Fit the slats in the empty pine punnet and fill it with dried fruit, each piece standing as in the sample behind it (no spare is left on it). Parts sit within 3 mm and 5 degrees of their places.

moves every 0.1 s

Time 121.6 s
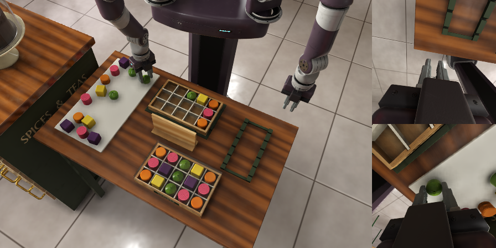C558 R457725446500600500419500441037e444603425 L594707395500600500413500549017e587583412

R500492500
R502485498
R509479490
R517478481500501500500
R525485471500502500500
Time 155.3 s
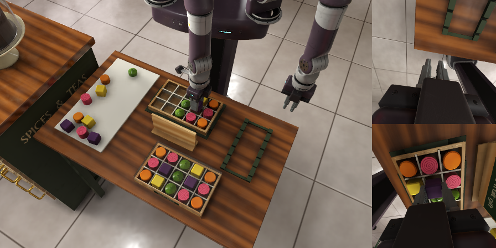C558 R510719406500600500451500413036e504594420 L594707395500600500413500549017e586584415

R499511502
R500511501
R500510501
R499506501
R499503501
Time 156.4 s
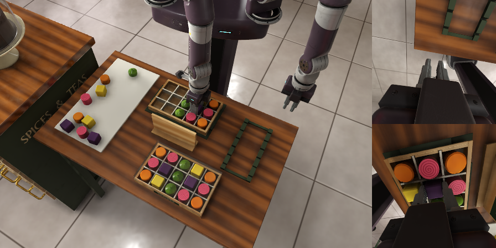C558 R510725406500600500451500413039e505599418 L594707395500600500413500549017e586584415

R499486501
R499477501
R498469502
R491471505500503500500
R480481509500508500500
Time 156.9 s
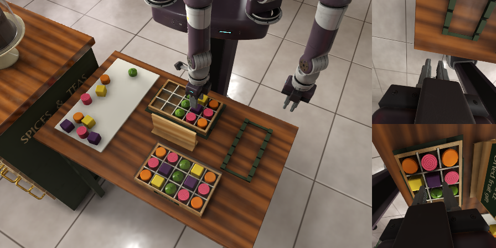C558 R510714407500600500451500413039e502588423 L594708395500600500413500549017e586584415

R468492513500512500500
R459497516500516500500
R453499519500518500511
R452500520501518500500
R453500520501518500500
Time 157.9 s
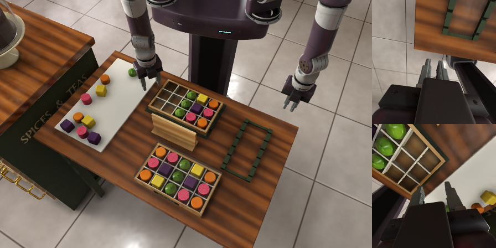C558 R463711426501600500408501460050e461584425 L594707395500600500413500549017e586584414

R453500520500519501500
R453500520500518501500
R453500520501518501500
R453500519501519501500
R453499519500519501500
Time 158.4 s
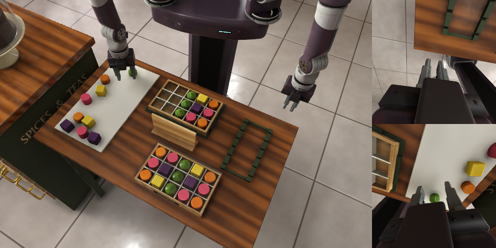C558 R438711436501600500400501493050e437584437 L594707395500600500413500549017e586584414

R453499519500519501500
R455500518501518501500
R459500516500516501500
R467505512500513501500
R478513509500509500500
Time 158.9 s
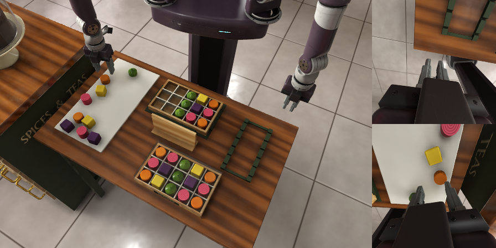C558 R416712445500600500403500524050e423586450 L594707395500600500413500549017e586584414

R487517505500505500500
R495515502
R499510501
hold
hold
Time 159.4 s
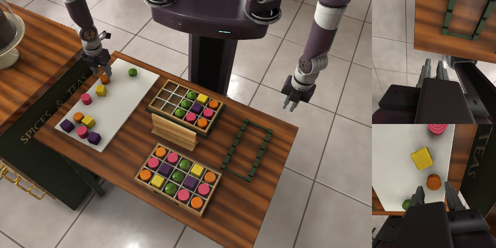C558 R413719446500600500404500528050e419593450 L594707395500600500413500549017e586584414

hold
hold
hold
R501499500
hold
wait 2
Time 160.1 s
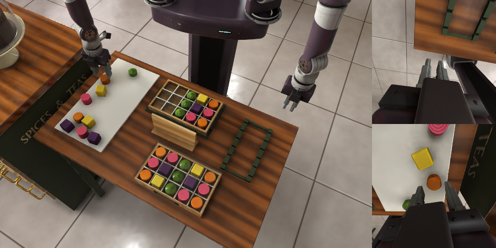C558 R413719446500600500404500528050e419592450 L594707395500600500413500549017e586584414

R501504501
R501509501
R501511501
R500511500
R500509500
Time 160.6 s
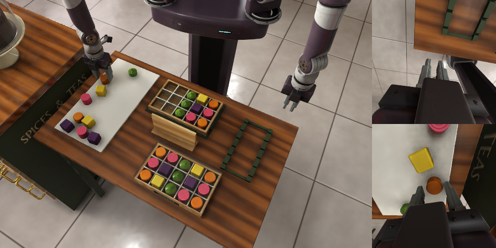C558 R413724446500600500404500528050e417597449 L594707395500600500413500549017e586584414

R500506501
hold
R501500501
R501499501500500500486
hold
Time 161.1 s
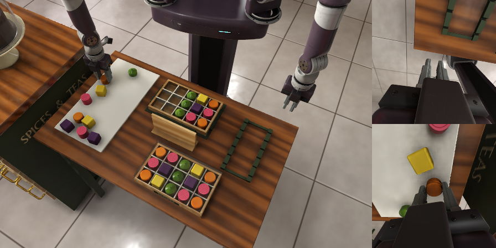C558 R413725446500600500404500528039e417599449 L594707395500600500413500549017e586584414

R500500501
hold
R500500500500500500497
hold
hold
R502492501
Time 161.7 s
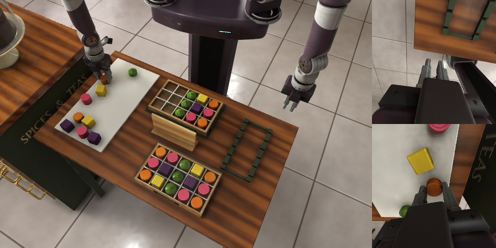C558 R413725446500600500404500528039e417599449 L594707395500600500413500549017e586584414

R505483500499501500500
R516478498499506500500
R529478497500510500500
R540486495500514500500e520486483 Le500500501
R548494494500517500500
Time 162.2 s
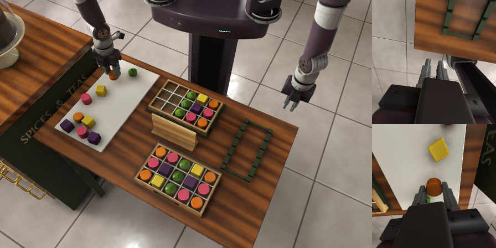C558 R424716444500600500409500541039e425589445 L594707395500600500413500549017e586584415

R551499493500518500500
R551500493500518499500
R551499493499518499500
R551499494499518499500
R552499494499518499500
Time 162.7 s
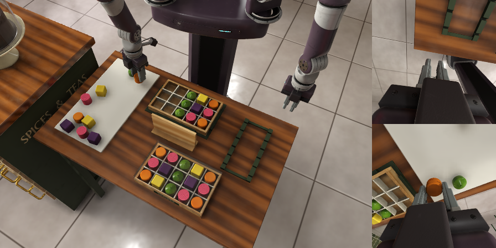C558 R454716440499600500430499571039e445590429 L594707395500600500413500549017e586584415

R552500494499518499500
R551500494499517499500
R549500493499517499500
R543501495499515498500
R536502496500512498500
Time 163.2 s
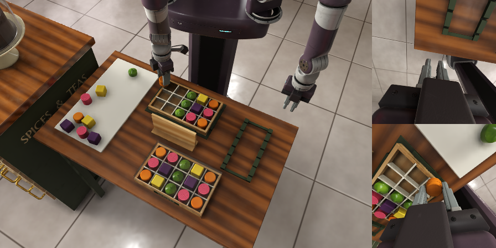C558 R479716436499600500454499589039e477591421 L594707395500600500413500549017e586584415

R524505498500508498500
R512507499499505499500
R505505500
R501501500
R500499501500500499500
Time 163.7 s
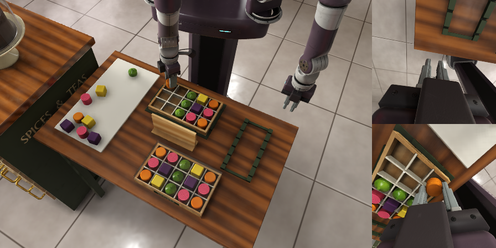C558 R484718435500600500460500592039e486593421 L594707395500600500413500549017e586584415

hold
hold
R499500501
hold
R499502501
R499506501
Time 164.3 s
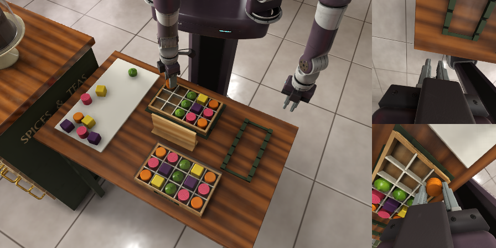C558 R484719435500600500460500592039e486594420 L594707395500600500413500549017e586584415

R499510502
R499512501
R499511501
R500508500
R500504501
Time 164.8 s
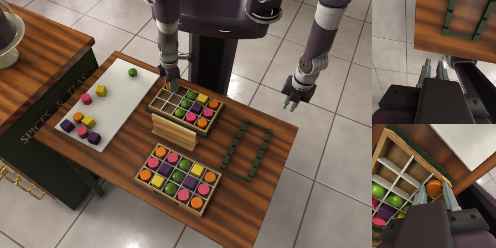C558 R484724435500600500460500592039e486600418 L594707395500600500413500549017e586584415

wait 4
R499500502
hold
hold
hold
R499501501500500500503
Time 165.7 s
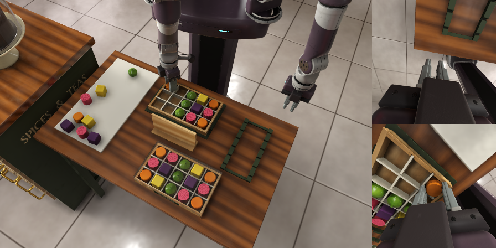C558 R484725435500600500460500592039e486601418 L594707395500600500413500549017e586584415

hold
R499495501
R499486501
R495480500
R486480499
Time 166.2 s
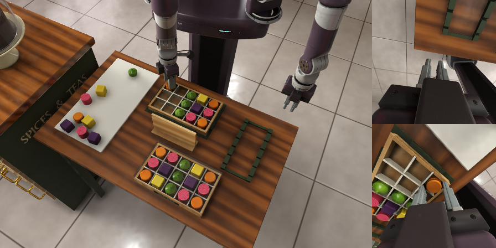C558 R482719435500600500460500592042e484595420 L594708395500600500413500549017e586584415

R472485496
R457493493
R448498491500501500508
R444500490
R443500491
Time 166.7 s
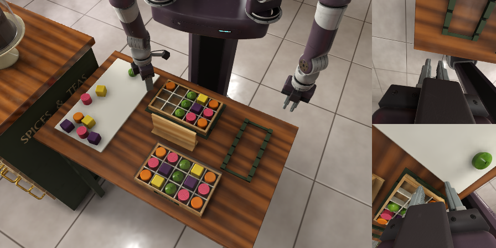C558 R458716431502600500461501592050e457590424 L594707395500600500413500549017e586584415

R444499491
R444499490500501502500
R444500489
R444500489500501501500
R445499490
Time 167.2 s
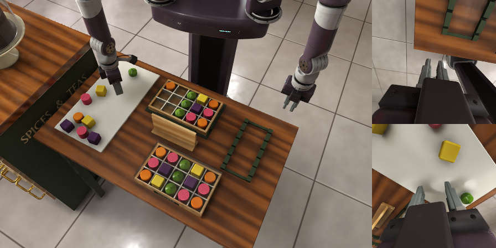C558 R428716425500600500462500593050e436590432 L594707395500600500413500549017e586584415

R444499490
R443499490500501501500
R447500491500501501500
R453500492
R465503494
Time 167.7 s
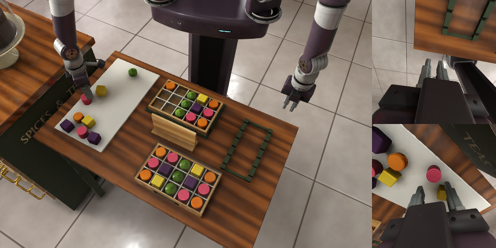C558 R401717420501600500464500593050e422596438 L594707395500600500413500549017e586584415

R480506497
R491506499
R497503500
hold
hold
hold
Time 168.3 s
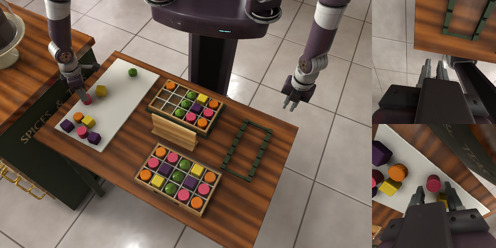C558 R397719419500600500463500593050e420599439 L594707395500600500413500549017e586584415

hold
hold
R501498500
hold
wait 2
R501507501
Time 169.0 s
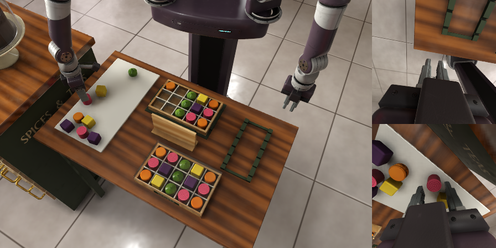C558 R397719419500600500463500593050e420599438 L594707395500600500413500549017e586584415

R501514501
R501515501
R500511501
hold
R501500501
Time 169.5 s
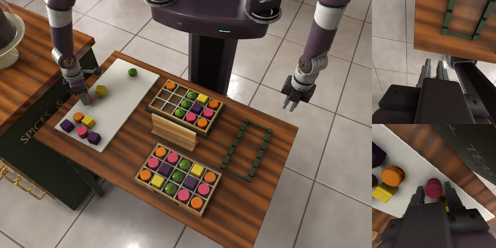C558 R397725419500600500463500593050e419605437 L594707395500600500413500549017e586584415

hold
R501499501500500500486
R500500501
R500500500
hold
hold
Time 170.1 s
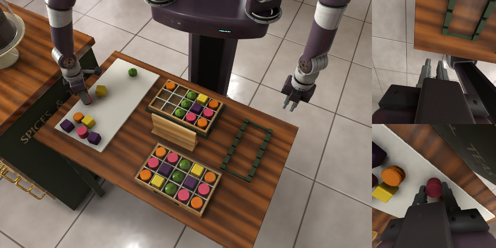C558 R398725419500600500463500593037e419605437 L594707395500600500413500549017e586584415

R501500501500500500497
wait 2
R500492501
R501482501
R506472501500501500500
R513469502
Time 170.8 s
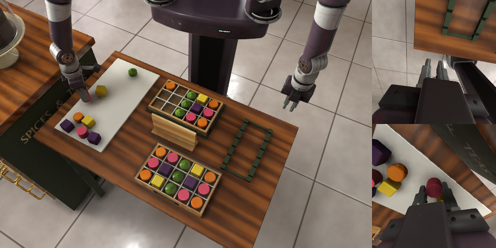C558 R398719419500600500464500593037e421598438 L594707395500600500413500549017e586584415

R526478503500502500500
R539488504500503500500
R548495505500503500500
R552498506500503499500
R553499507500503499500
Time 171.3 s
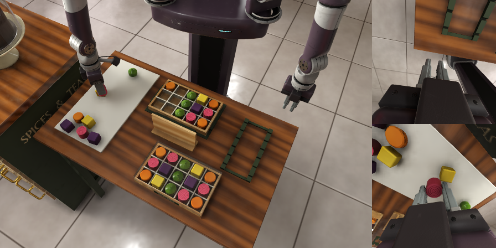C558 R419712421500600500468500595037e432588436 L594707395500600500413500549017e586584415

R553499507500504500500
R553500507500504500500
R553500507500503499500
R553500507500503499500
R553499506500503500500
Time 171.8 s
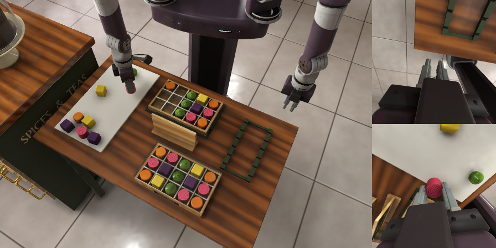C558 R448712425500600500475500597037e449586429 L594707395500600500413500549017e586584415

R552499506500503500500
R553500507500504499500
R552499506500504499500
R552499506500503499500
R552499506499503498500
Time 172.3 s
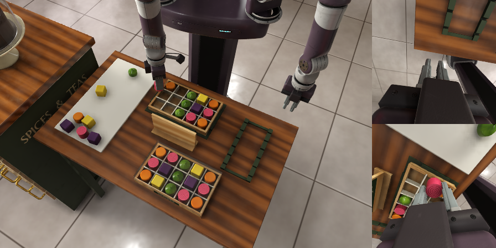C558 R476712428498600500481499598037e476585424 L594707395500600500413500549017e586584415

R549501506499503498500
R541506505500503498500
R530512504
R516514503500501499500
R506512501
